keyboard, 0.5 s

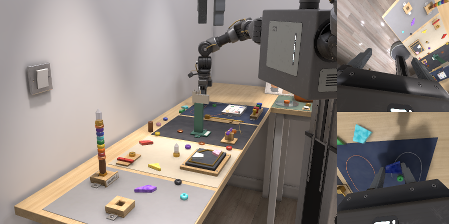R 197 497 1855, 0 100 0, 27 0 96, 44. L 93 24 786, 0 100 0, -18 0 98, 110. Base. Camera 542, 0 29 96, 100 1 0

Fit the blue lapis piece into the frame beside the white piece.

R> a45 r49 s109 e13 x5
